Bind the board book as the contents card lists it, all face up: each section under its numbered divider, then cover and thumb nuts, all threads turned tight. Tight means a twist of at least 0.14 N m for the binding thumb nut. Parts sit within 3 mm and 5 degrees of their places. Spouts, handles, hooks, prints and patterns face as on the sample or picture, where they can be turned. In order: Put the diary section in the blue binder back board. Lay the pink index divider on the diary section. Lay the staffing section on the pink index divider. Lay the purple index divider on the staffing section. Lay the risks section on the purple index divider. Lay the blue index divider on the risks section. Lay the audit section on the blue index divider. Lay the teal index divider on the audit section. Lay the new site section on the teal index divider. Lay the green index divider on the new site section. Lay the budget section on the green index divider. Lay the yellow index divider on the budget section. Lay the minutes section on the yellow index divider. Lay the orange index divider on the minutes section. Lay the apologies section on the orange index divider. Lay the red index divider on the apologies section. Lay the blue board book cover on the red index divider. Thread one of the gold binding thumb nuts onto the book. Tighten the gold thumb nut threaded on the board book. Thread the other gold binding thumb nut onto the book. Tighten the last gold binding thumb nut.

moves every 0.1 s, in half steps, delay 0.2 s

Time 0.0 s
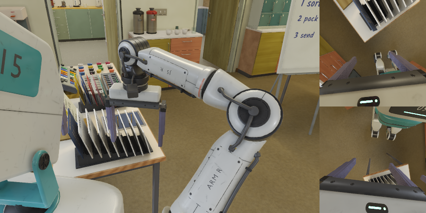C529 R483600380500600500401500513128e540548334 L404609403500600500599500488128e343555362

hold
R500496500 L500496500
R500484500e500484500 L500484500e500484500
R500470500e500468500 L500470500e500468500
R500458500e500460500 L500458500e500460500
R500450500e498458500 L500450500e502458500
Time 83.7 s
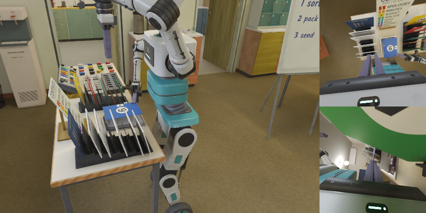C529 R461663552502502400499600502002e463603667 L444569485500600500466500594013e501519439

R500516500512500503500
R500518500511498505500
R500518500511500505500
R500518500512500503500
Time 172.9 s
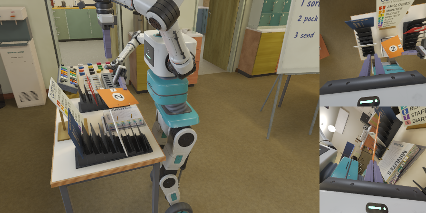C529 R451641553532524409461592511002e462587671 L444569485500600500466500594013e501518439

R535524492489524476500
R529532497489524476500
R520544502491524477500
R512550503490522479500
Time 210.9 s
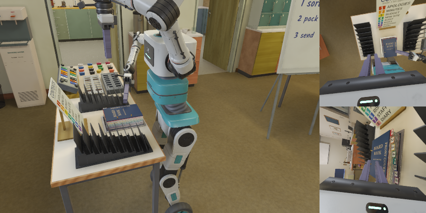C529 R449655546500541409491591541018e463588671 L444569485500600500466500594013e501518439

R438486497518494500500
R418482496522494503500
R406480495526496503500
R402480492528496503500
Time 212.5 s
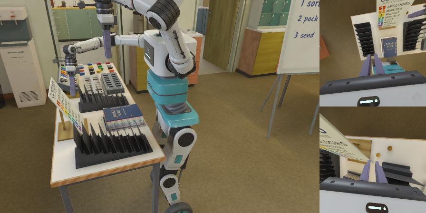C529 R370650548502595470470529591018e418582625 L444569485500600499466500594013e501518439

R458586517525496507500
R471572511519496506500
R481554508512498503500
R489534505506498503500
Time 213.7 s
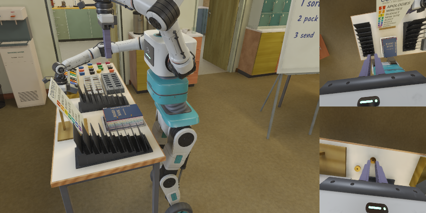C529 R354675554497600499466500594018e415590598 L444569485500600500466500594013e501518439

hold
hold
R500502500
R496508498
R492516497
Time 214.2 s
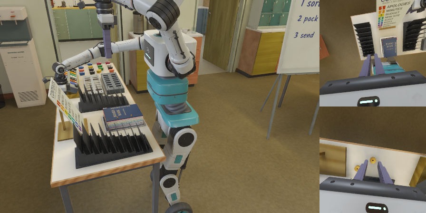C529 R354675554497600499466500594038e415590598 L444569485500600500466500594013e501518439

R492524497
R494530497
R498524498
R500514500
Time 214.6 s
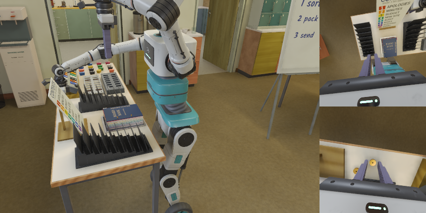C529 R353679554497600499466500594038e416592594 L444569485500600500466500594013e501518439

R498506500
R498502500
hold
hold
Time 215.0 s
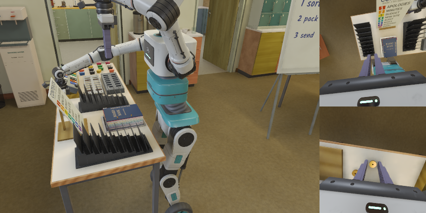C529 R352682553497600499465500594038e416594592 L444569485500600500466500594013e501518439

R500500502500500500462
hold
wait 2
R500500500
hold
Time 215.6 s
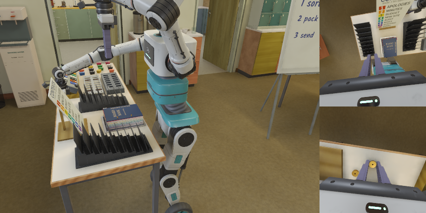C529 R352682553497600499465500594026e416594592 L444569485500600500466500594013e501518439

R502492500
R506478503498496500500
R511462507498488502500
R523452513496476502500
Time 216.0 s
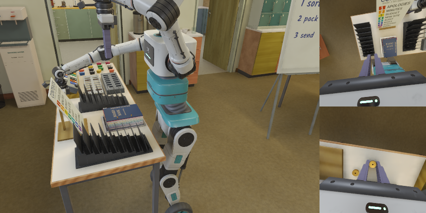C529 R353681553497600499465500594026e416594592 L444569485500600500466500594013e501518439

R531448512496468502500
R535452510496466502500
R536458504496464502500
R535460496498464502500
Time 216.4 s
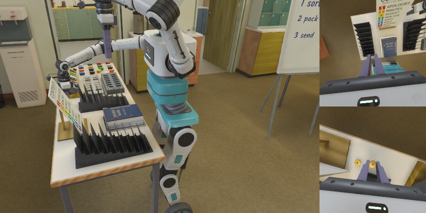C529 R358670556495600495448501585026e415588607 L444569485500600500466500594013e501518439

R534462486498464502500e500474520
R535466480498462500500
R537470474500462500500
R542474471500464500500
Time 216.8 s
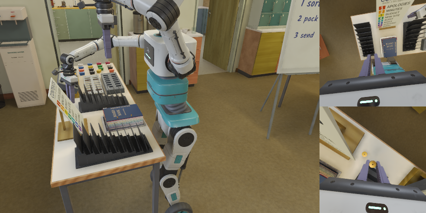C529 R365662554495600492426501567026e416582617 L444569485500600500466500594013e501518439

R550480468500464500500
R556482467500464500500
R565486465502464500500
R573490466502462500500
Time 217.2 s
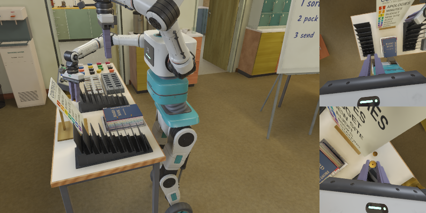C529 R376657547496600491410501543026e416580618 L444569485500600500466500594013e501518439

R578494469502462500500
R582496470502464498500
R584498470502464498500
R588498470502464500500
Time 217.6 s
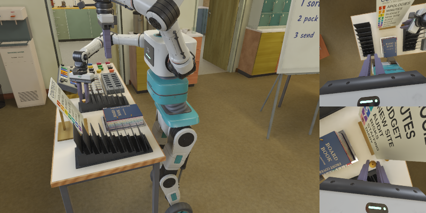C529 R390655541498600491402499519026e416578617 L444569485500600500466500594013e501518439

R592498471502464500500
R592500473502464498500
R592500475502462498500e494492469
R594500475502462500500
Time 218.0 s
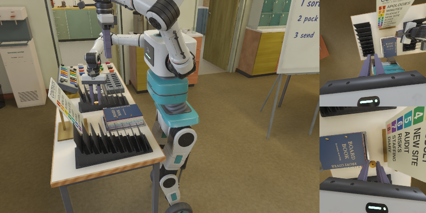C529 R412654534500600493401499487026e415578614 L444569485500600500466500594013e501518439

R594500475502464500500
R594500475502464498500
R594500475502464498500
R592500475502464500500
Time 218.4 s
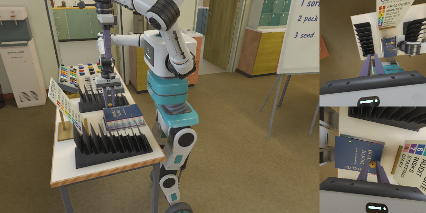C529 R433654528501600495409499459026e414577605 L444569485500600500466500594013e501518439

R581500478500468500500
R569502482500474498500
R550504486500480498500
R531506490500486500500
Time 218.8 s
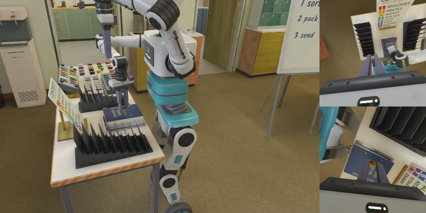C529 R450654523502600497421499439026e414577592 L444569485500600500466500594013e501518439

R517506496500472500500
R506504499500440500500
R500504500500416500500
R498504500500410500500
